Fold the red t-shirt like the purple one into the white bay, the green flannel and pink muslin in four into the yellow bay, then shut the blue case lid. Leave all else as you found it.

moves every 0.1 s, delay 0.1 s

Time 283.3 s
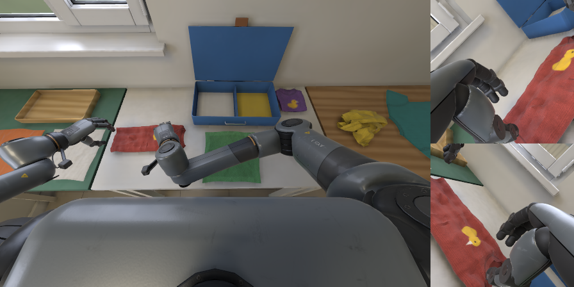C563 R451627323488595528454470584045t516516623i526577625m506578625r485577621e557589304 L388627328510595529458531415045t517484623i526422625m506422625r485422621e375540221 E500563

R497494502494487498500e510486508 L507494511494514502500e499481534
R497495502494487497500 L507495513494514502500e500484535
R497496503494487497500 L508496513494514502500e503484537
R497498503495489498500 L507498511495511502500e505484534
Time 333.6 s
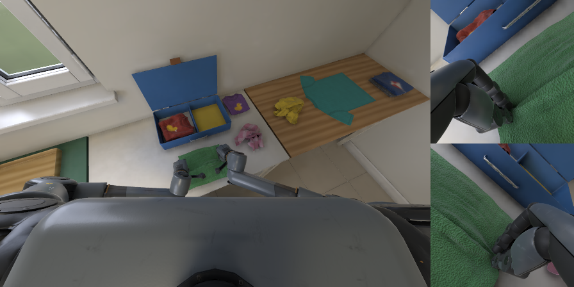C563 R509687327499600500461499592000t516534624i524550624m506552625r487547621e588611255 L462688308500600500539500408000t516464624i524448625m506447625r487452621e395596265 E500563

R501486501 L499485500e494492503
R500479501 L500479500e493491501
R501476500 L500477499e493491500
R501477500 L500477498e493491500
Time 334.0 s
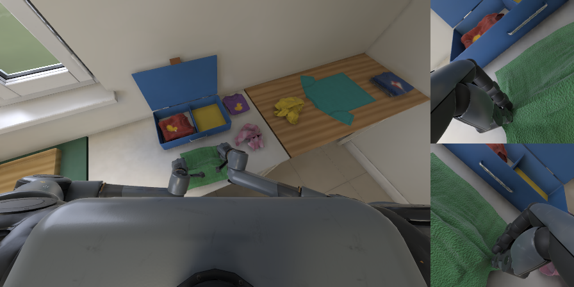C563 R509681327500600500461500592000t516535624i524550624m506552625r487547621e591610254 L461681307500600500539500408000t517463624i524448625m506447625r487452621e393593264 E500563

R500477500498500499500 L501477498498500499500e492490501
R500477500496500498500 L501477499497500499500
R501476498495500498500e507493511 L501476498496500499500
R502475497495500498500e507493511 L502476496495500498500
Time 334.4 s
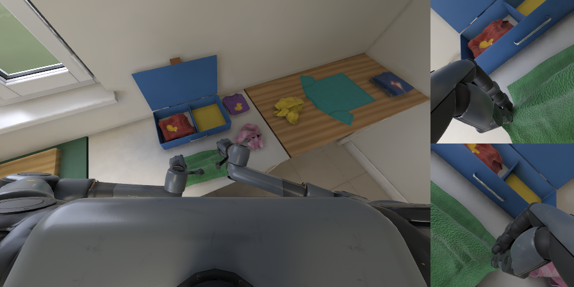C563 R510671327501600497461503592000t516535624i524550624m506552625r487547621e594608257 L462671307501600498539498408000t517463624i524448625m506447625r487452621e389588265 E500563

R502476495495500498500e505494509 L503476494495500498500
R502478494495500497500 L503478493495500498500i498520491
R503483493493500497500 L503483492493500497500
R503487493491500496500 L504487492491500496500
